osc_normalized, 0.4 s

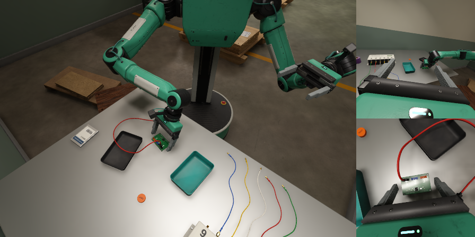R 694 -207 19, 31 -33 -89, -72 -70 1, 100. L 622 238 292, 49 -87 -7, -87 -49 -1, 110. Camera 1110 -95 683, -63 -6 -78, -9 100 -1

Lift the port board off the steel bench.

[-0.002, -0.001, -0.023, 0.006, -0.010, 0.000, -0.82, 0.000, 0.000, 0.000, 0.000, 0.000, 0.000, -1.00]
